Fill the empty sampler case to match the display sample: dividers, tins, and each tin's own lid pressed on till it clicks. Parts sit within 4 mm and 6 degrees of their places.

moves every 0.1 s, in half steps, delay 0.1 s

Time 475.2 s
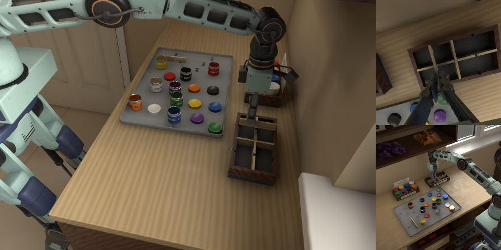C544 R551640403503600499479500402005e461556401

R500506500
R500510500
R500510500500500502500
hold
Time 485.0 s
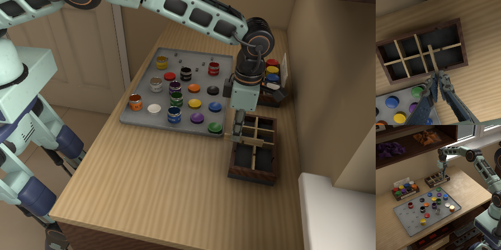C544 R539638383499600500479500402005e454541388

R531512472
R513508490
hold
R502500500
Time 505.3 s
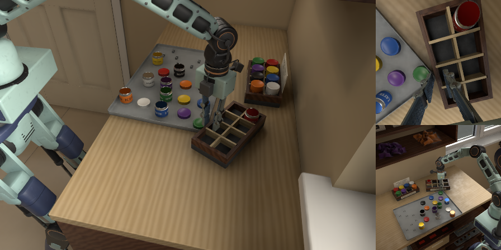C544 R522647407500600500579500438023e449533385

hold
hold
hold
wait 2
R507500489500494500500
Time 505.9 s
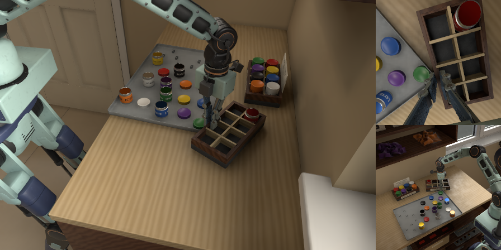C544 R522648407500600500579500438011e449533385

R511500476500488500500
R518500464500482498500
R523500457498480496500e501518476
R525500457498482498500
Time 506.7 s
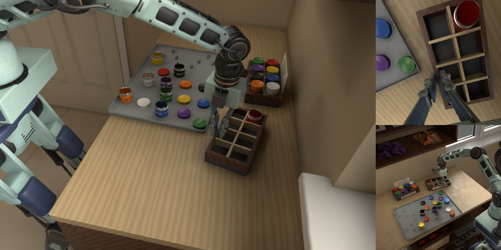C544 R527648397498600501592502460011e450540379

R534500453496484497500
R537500455496484497500
R537500457497486494500
R536500463495488493500
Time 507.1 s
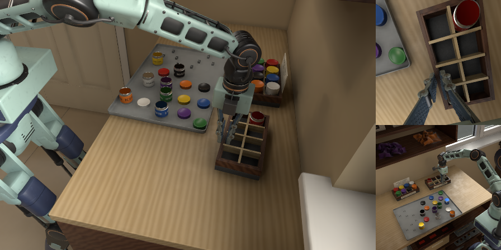C544 R532648390497600502596503473011e452546378

R532498468495492495500
R523498477
hold
R507500491498504498500
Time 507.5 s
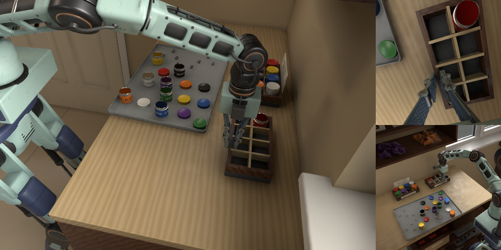C544 R536648387499600501598501480011e453549377

hold
hold
R505500493498502498517
hold
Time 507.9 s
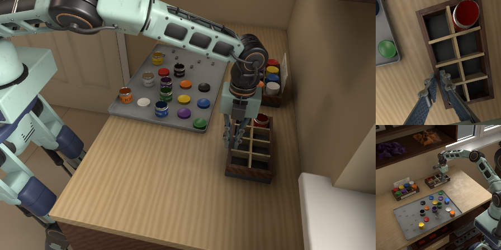C544 R536648386499600501598501480011e454549377

hold
hold
R500494500
R500466500
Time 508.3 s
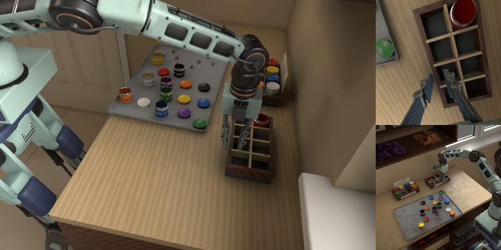C544 R536648385500600500598500479028e454549378

R495440505500504500500
R475436525500512500500
R454452548500522500479
R438474564500530500500
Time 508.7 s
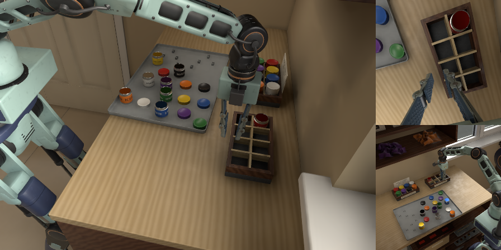C544 R533637389500600500596500473028e451542378

R428494572502534500500
R427504574502536502500e470442516
R427504574502536502500e475450523
R425504576500536502500e474452532
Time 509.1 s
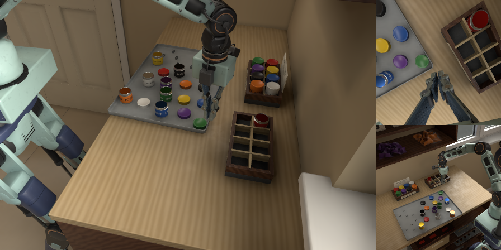C544 R520635402501600500588499452004e443526381

R427504576500536502500
R429504575502538502500
R429506573502536502500
R425504576502536502500
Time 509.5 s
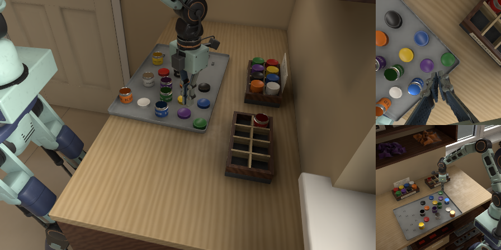C544 R502636420501600500569499427004e437515389

R425504576500536502500
R427504576500536500500
R429504573502536500500
R425504574502536502500
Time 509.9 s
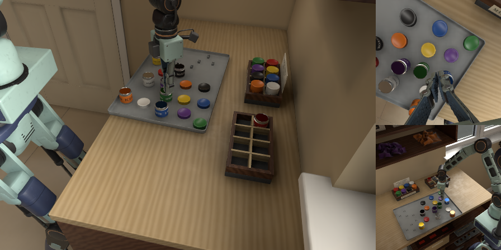C544 R488637435501600499550499413004e432508401

R427504574500536502500
R427504576500536502500
R427504576502536502500
R425504576502536502500
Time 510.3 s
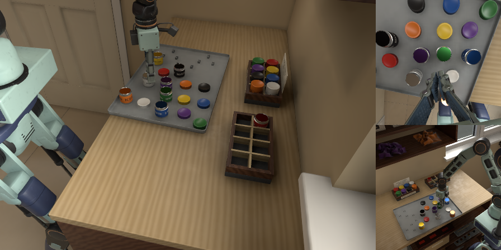C544 R470638453500600499522499402004e426503412

R425504576500536500500
R425504576500536500500
R427508576502536500500
R434524569502534502500
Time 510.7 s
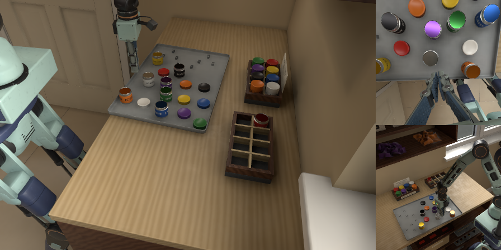C544 R453639469501600499495499400004e420500425

R445542559502528502500
R466554535500518502500e520526546
R487554512e526528533
R498534500e518518516
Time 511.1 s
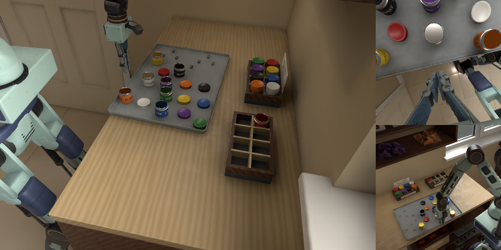C544 R444647479500600499478499402004e420503436

Re506504503
R500500500
hold
R502502500
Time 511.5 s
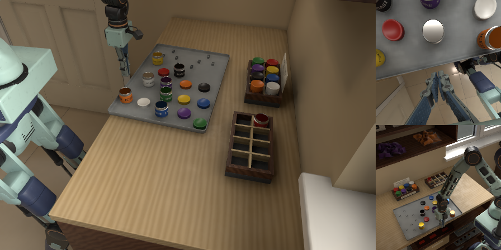C544 R443651479500600500477500403004e422506439

R502512500
R506524497
R515520494
R523508487
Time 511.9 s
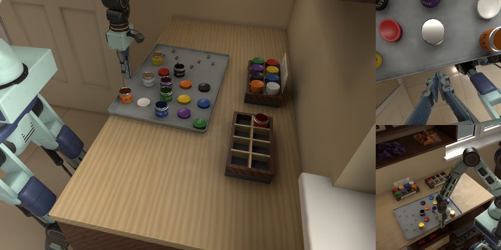C544 R444654479500600500477500403004e424507440

R526500485
R526500485
R530500484
R530500484
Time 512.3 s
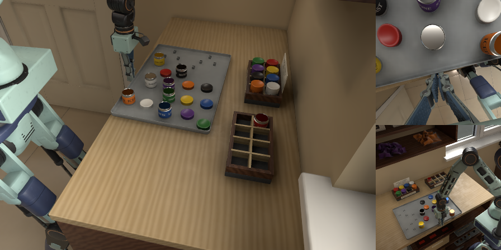C544 R449655476499600500478500403004e427509438

R527500489
R519500492
R513500494
hold
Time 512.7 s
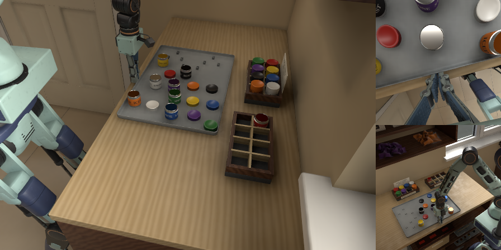C544 R453655474499600500478500403004e429509436

hold
hold
R496496502
R491488507500500498540
R492464513500498498540
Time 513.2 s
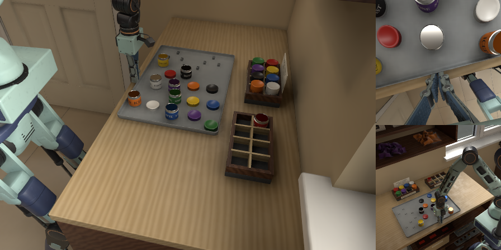C544 R453655474499600500477500403004e429509436

R504444518500494496540
R531446538499484492540
R552458564499476490528
R564470579497470488500
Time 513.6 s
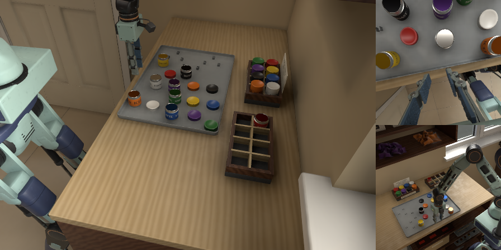C544 R457644480504600500486501401049e423505435

R567476580498468486500e519526526
R567478580500468486500
R562482575502472488500
R548500559503478490500
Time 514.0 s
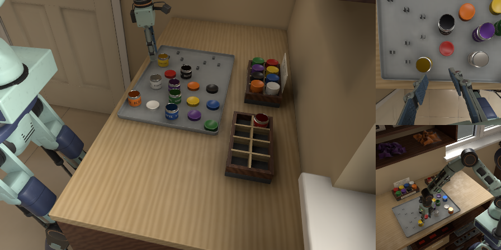C544 R471639498513599501509500400056e427510440

R529518535501486492500
R514518516
R505506505502498498500
hold
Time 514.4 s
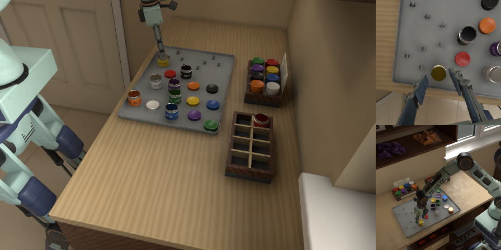C544 R476641505517599502518499402056e430515445

hold
hold
hold
R500502500500490500500
R502504500500480500500
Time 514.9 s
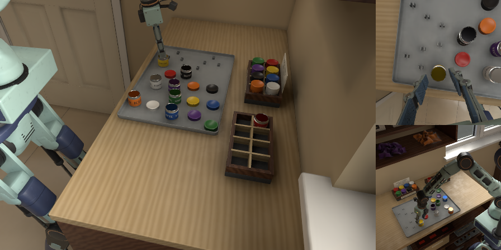C544 R476641504517598503518500402056e430515445

R504506498500476500500
R502508500500474500500
R502520500500482500500
R500530500500490500500
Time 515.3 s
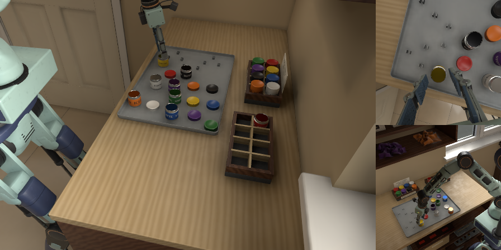C544 R477642504517598506534500406056e432515442

R500526500
R500514500500500500460
R500506500500500500460
R500504500500500500460
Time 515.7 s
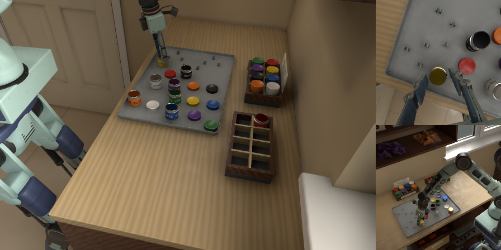C544 R477647504516598506538500408055e434518443

R500502500500500500460
R500502500500500500490
R500502500500500500490
R500502500500500500490
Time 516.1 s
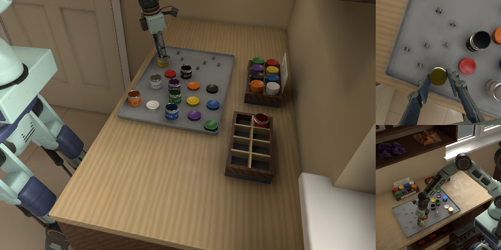C544 R477647504516598507538500408043e434518443

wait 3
R500470500
R500434498
R501404494
R508402485
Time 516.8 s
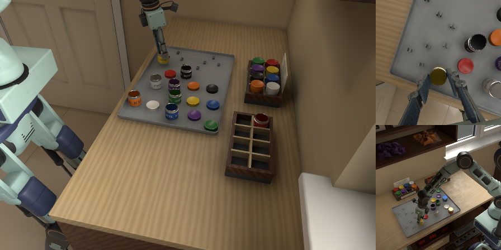C544 R477641504516598507538500408043e432515441

R529432456
R549472425498498502500
R561496410500494502500e521498439
R563504405500494500500e523502439
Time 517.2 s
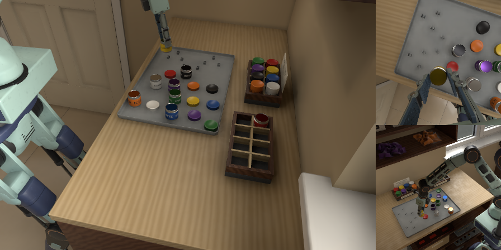C544 R483626495516598507539500408043e429508431

R563506405
R561506408498496498500
R561508408
R561508406500496500500
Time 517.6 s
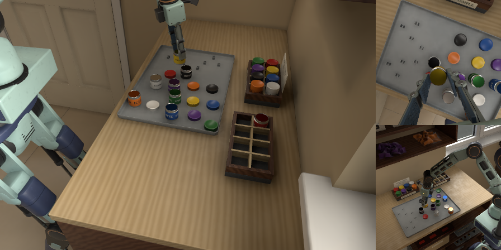C544 R496627475516598507543500410043e433509419

R561508406500496500500
R563506405500496500500
R561506408500494498500
R561506406498494498500
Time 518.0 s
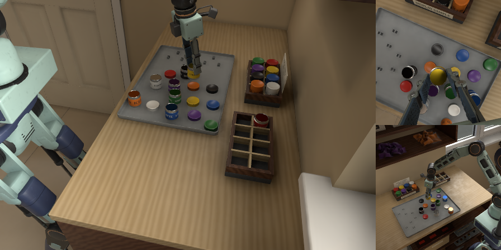C544 R509629455515598508545500411043e437512407

R560508404e522532447
R561508406500496500500e523538445
R561506408500496500500
R561506408500496498500
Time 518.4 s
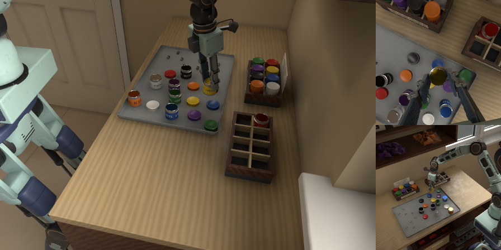C544 R523630435515598509549500413043e442519396

R563508405498496498500
R561508406498496498500
R561506408500496498500
R561506412500496498500
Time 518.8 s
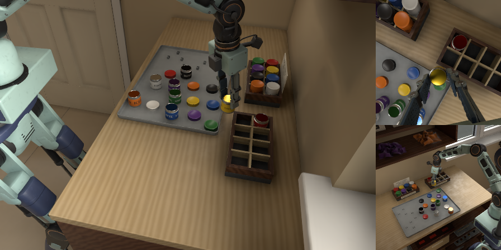C544 R536632414515599509552500414043e447529387

R569506425500496498500
R577506442498496498500
R570508463498496498500
R554512483
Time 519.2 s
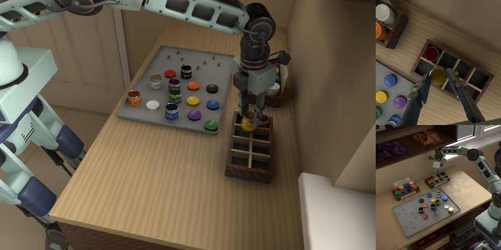C544 R551633398514598510555501416043e455545385

R531510494
R512504500
hold
R500498502500500500500
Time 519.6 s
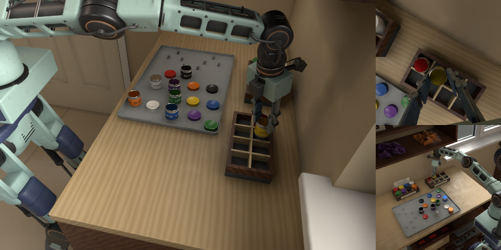C544 R558635395515598509555500417043e460558391

hold
hold
R500508500
R498518500
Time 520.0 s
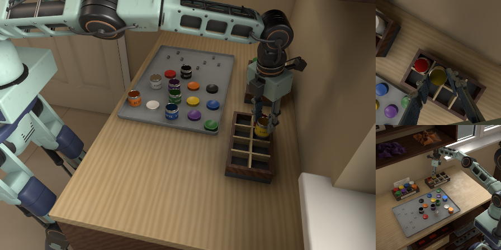C544 R558635395515598509555500417043e460558391

R500528500
R500530500
R500528500
R500520500
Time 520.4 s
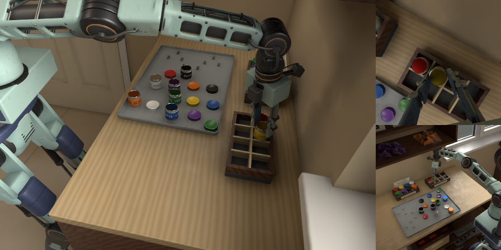C544 R558640395515598509555500417043e460560390

hold
R500502500
hold
hold
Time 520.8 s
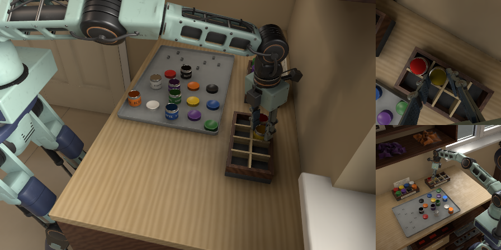C544 R558643395515598509555500417043e461561390

R500500500500500500513
hold
hold
hold
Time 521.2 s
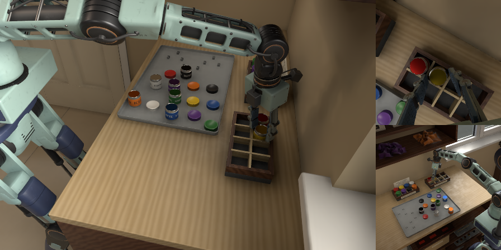C544 R558643395515598509555500417056e460561390

R500496500
R498470502
R493444505
R469450512
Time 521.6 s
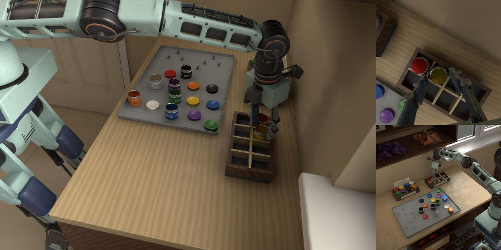C544 R558641396515598509555500417056e460559390

R448474519e463410460
R433488525e457412459
R419498532500498502500
R406508540
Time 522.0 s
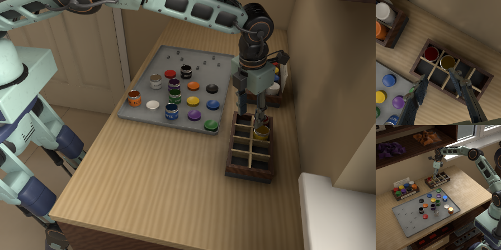C544 R546633400516598509555499417056e453542384

R400514541
R398514539
R396512539
R398512541502498502500
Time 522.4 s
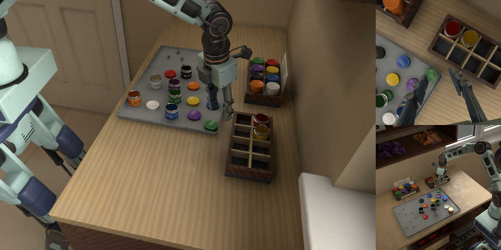C544 R525635409516598509556499417056e442524381

R400512541
R400512541
R402512541
R408512540
